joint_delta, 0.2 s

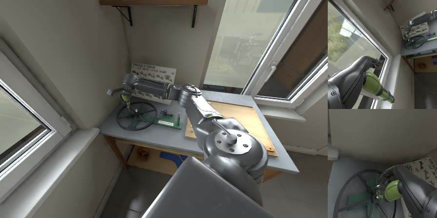R joints 70 46 -65 79 52 -67 37, 631 -312 160, 0 -1 -100, 99 -10 0, 22, tips 15 28 124, 24 65 125, 7 66 125, -10 40 66, -22 39 60. L joints 116 84 -31 130 -54 102 -142, 207 271 499, 23 -11 -97, -87 43 -26, 96, tips 15 12 123, 21 -106 124, 4 -106 125, -13 -107 122, -28 -104 102. Torso joints 401. Base. Head -48 42. Camera 78 -62 617, 50 -55 -67, -74 -67 0

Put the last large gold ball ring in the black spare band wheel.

R514498505506495472519501t500500500i500500500m500500500r500500500l500500499 B500500500
